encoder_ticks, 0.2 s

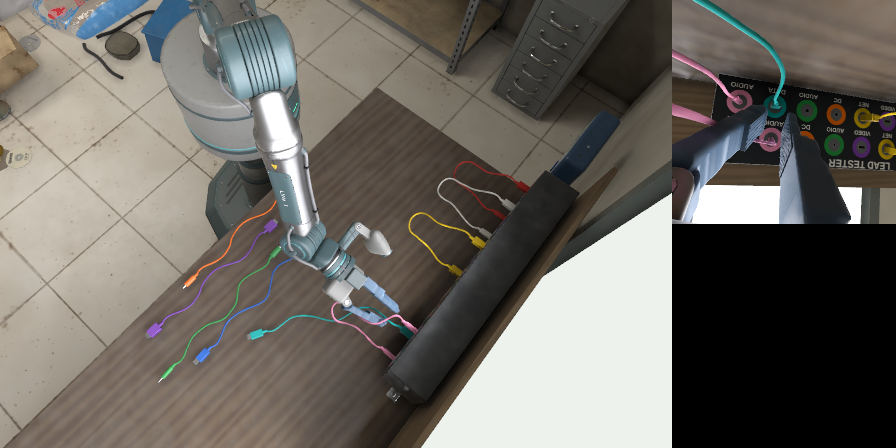R joints 40 56 102 -46 -49 27, 666 -360 78, 90 -6 -42, 14 98 15, 22. Torso joints 258. Base. Camera 658 -609 1067, -18 34 -92, 87 50 1
2504,2684,3213,1529,1495,2350,22,258,0,0,2048

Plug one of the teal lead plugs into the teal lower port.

2531,2646,3297,1522,1457,2319,22,258,0,0,2048
